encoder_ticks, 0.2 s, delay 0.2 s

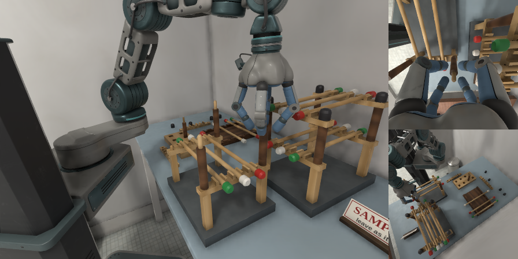R joints 38 71 27 75 1 78 -5, 42 -516 255, 0 0 -100, -27 -96 0, 39, tips 0 -29 157, 28 0 157, 0 29 157, -28 0 157. Torso joints 590. Base. Camera -411 -436 431, 91 17 -37, 15 -98 -10
2482,2858,2356,2896,2062,2940,1991,39,0,-29,157,28,0,157,0,29,157,-28,0,157,590,0,0,2048

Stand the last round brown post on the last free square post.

2491,2837,2300,2871,2081,3021,1983,39,0,-29,158,29,0,157,0,29,158,-29,0,158,590,0,0,2048
